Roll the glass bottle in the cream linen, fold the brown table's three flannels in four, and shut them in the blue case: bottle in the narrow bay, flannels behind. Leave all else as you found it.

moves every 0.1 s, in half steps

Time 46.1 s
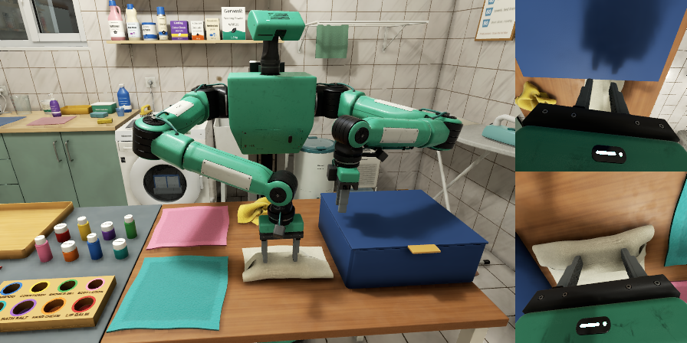C522 R510632419500600500400500496070e426554452 L553600436500600500490500401030e635558477

R499500512
R498500514
R498500514
R499502512
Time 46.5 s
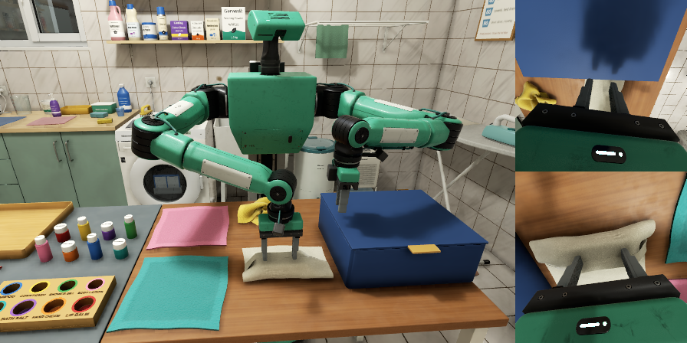C522 R510632422500600500400500496070e425554452 L553600436500600500490500401030e635558477

R499502512
R498500514
R497500512
R497500510
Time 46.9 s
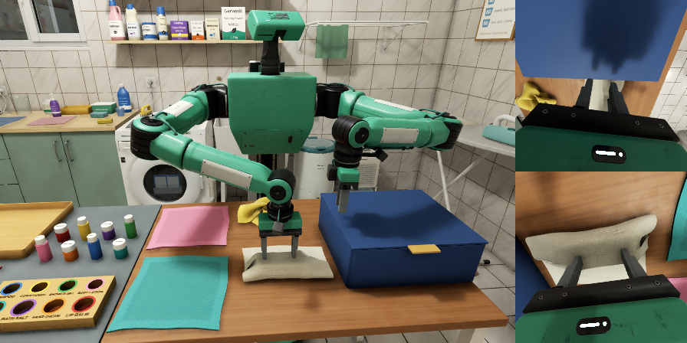C522 R510633424500600500400500496070e424554452 L553600436500600500490500401030e635559477

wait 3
R499500502
hold
R499502502
R499504502
R499498502
hold
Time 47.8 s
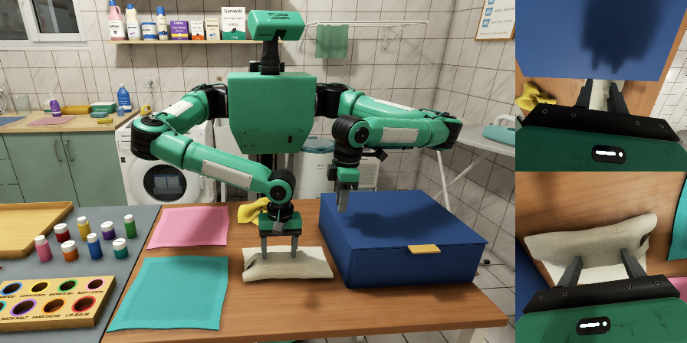C522 R510633424500600500400500496070e424554452 L553600436500600500490500401030e635558477

hold
hold
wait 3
R499500504
hold
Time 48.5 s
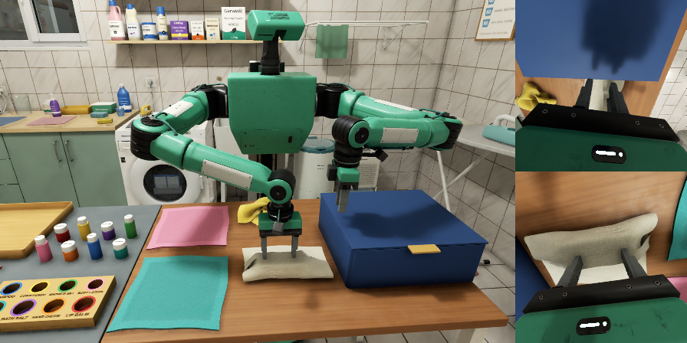C522 R510633424500600500400500496070e424555452 L553600436500600500490500401030e635559477

R498500506
R498502508
R497500510
R499500512
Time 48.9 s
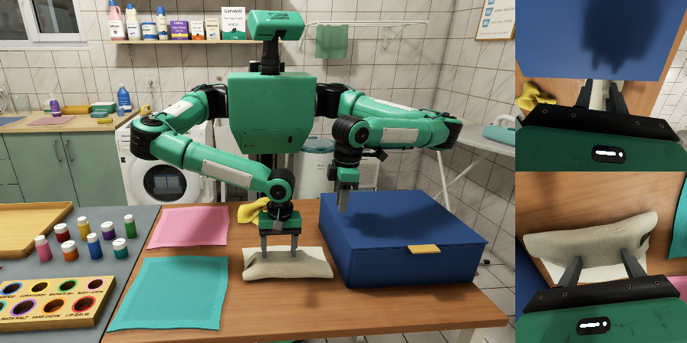C522 R510633425500600500400500496070e424554452 L553600436500600500490500401030e635558477

R499500512
R497500512
R497500512500500500500
R499500512
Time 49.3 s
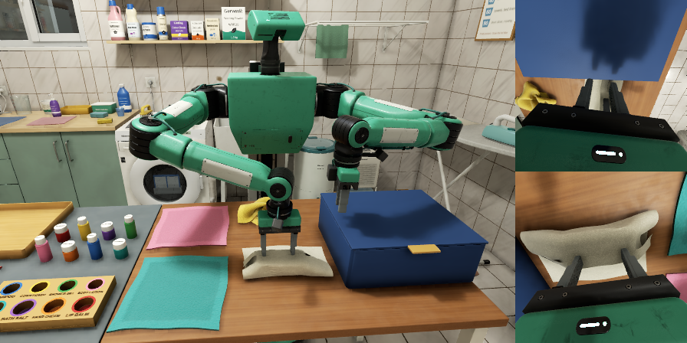C522 R510633428500600500400500496070e423554452 L553600436500600500490500401030e635559477

hold
hold
hold
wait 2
R498500508
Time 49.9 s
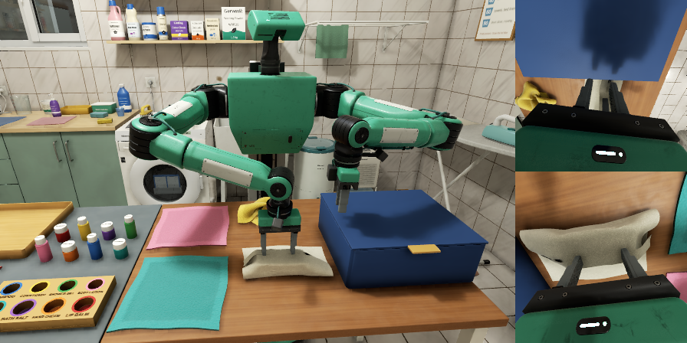C522 R510633428500600500400500496070e423554452 L553600436500600500490500401030e635559477

R498500514
R498502516
R498502516
R498502516
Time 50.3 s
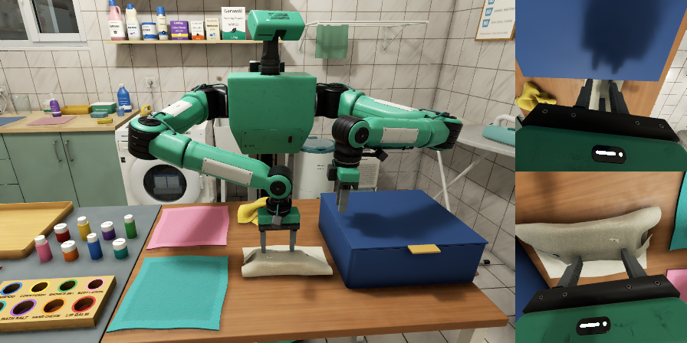C522 R509633431500600500400500496070e423554452 L553600436500600500490500401030e635558477

R498504514
R500504516
R500506516
R498506516
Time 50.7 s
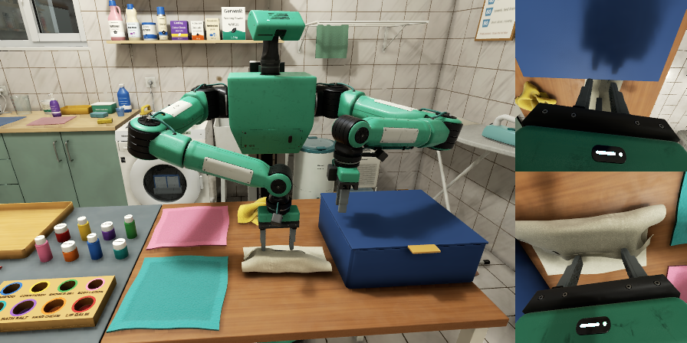C522 R509634434500600499400500496070e422554453 L553600436500600500490500401030e635559477

R498506516
R498508514
R499508512
R497506512
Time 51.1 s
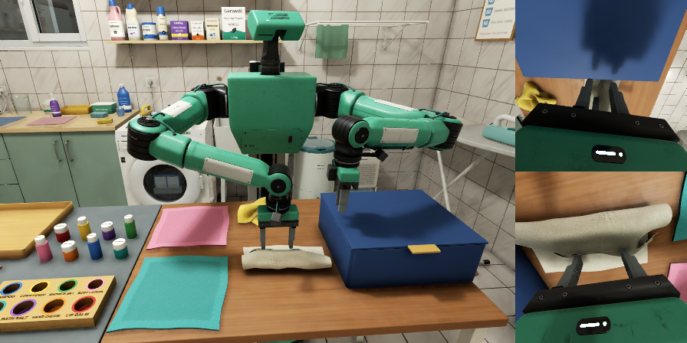C522 R509635437500600500400500496070e422555453 L553600436500600500490500401030e635559477

R497506512
R499506512
R498504514
R498502516
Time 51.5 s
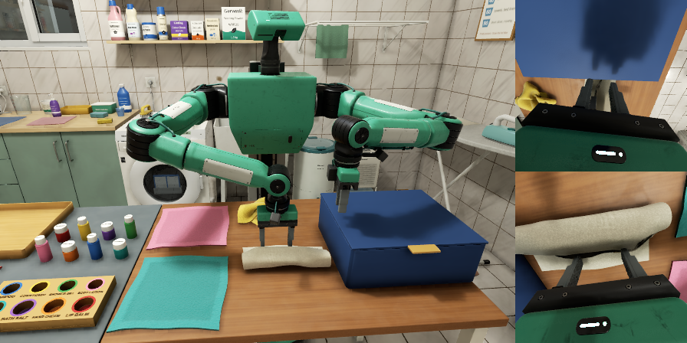C522 R509636439500600500400500496070e421556453 L553600436500600500490500401030e635559477

R500500516
R500498515
R498498514
hold
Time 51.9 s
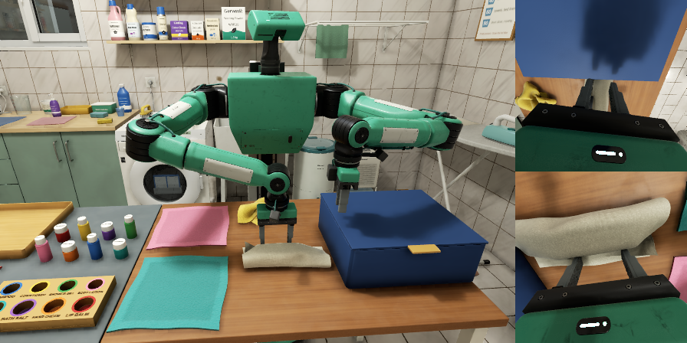C522 R509636442500600500400500496070e421556453 L553600436500600500490500401030e635558477

R499498504
hold
hold
R499490502
